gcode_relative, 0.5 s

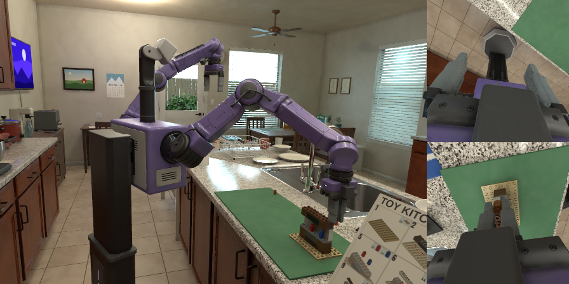R 320 -675 148, 0 0 -100, -92 39 -1, 14. L 480 95 526, 0 0 -100, 0 -100 0, 94. Base. Camera -520 -1046 523, 65 74 -18, 75 -66 3

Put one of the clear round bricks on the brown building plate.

T1 G91 G1 X7.8 Y10.2 Z-7.3 A0.0 B0.0 C0.0 S0.0
